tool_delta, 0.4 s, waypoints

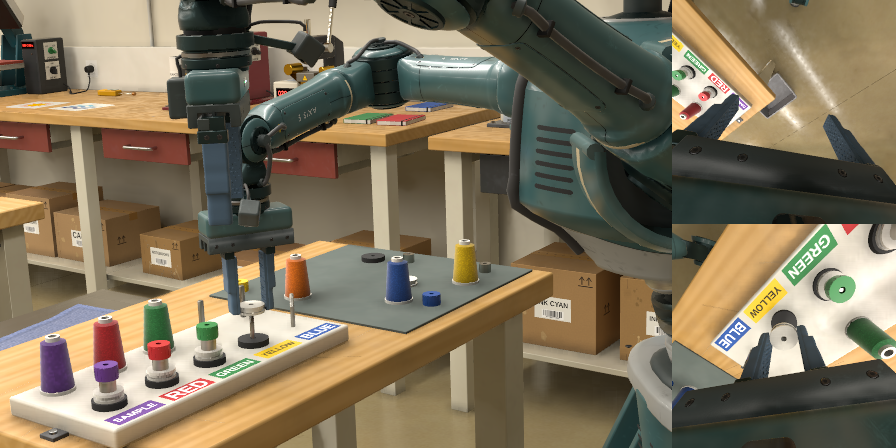R -128 403 1359, 0 100 -1, -93 0 -38, 33. L -111 199 1013, 0 100 0, 0 0 -100, 110. Base. Camera 479, -1 22 98, 100 5 0

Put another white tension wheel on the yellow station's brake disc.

R500500509500500500467 L500500500 B500500500
